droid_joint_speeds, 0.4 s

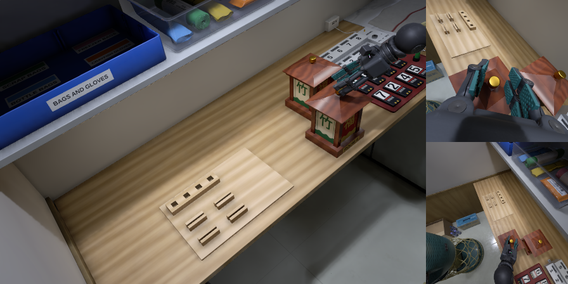R joints 126 67 62 130 85 38 25, 676 -174 1155, 56 53 -64, 69 -72 1, 44. Torso joints 656. Camera 133 641 1901, 62 -34 -71, -61 -77 -17

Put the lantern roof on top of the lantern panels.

[0.29, 0.30, 0.11, 0.09, 0.46, 0.33, -0.33, 0.61, 0.000]
